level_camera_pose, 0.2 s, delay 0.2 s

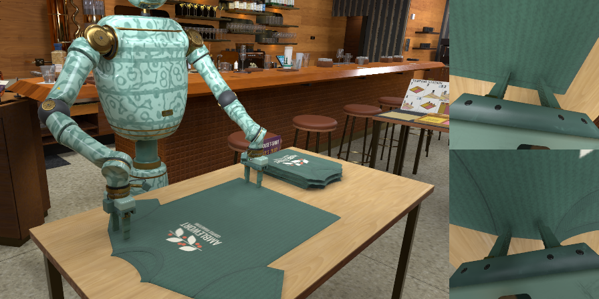R -302 573 975, -1 100 -1, 69 0 -72, 55. L 134 577 1397, -1 100 0, -69 -1 72, 55. Base. Camera 597, 1 30 95, 100 -3 0
R425643494499600499569500428055 L534644599499600500431499572055 B500500500

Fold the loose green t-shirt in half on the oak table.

R424644494499600499569500428055 L534645599499600500431499572055
